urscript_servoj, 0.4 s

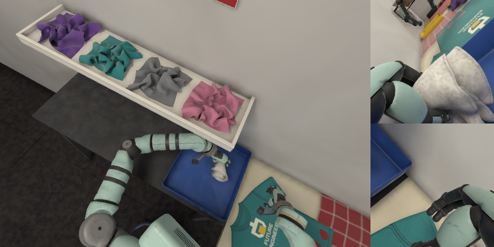R joints 115 99 -75 124 107 -85 81, 531 -284 958, 0 0 -100, 100 -1 0, 43, tips 12 11 105, 17 67 105, 3 67 105. L joints 95 39 -57 84 117 -61 -8, 593 -69 882, 4 -27 -96, -14 95 -27, 16, tips 13 -23 104, 18 -53 105, 3 -50 105. Torso joints 102. Base. Camera 246 61 1776, 45 12 -89, 46 -88 12
servoj([1.9988, 1.7257, -1.3172, 2.1657, 1.8736, -1.4773, 1.4086]) # right
rq_move(120) # right
set_thumb([0.012, 0.011, 0.105]) # right
set_index([0.017, 0.067, 0.105]) # right
set_middle([0.003, 0.067, 0.105]) # right
servoj([1.6609, 0.6862, -0.9908, 1.4606, 2.0447, -1.0564, -0.1446]) # left
rq_move(204) # left
set_thumb([0.013, -0.023, 0.104]) # left
set_index([0.018, -0.053, 0.105]) # left
set_middle([0.003, -0.050, 0.105]) # left
set_torso([0.102])
set_base([0.000, 0.000, 0.0000])

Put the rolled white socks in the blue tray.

rq_move(119) # right
set_index([0.017, 0.066, 0.105]) # right
set_middle([0.003, 0.066, 0.105]) # right
servoj([1.6592, 0.6766, -0.9821, 1.4323, 2.0624, -1.0685, -0.1706]) # left
rq_move(249) # left
set_thumb([0.013, -0.025, 0.105]) # left
set_middle([0.003, -0.049, 0.105]) # left
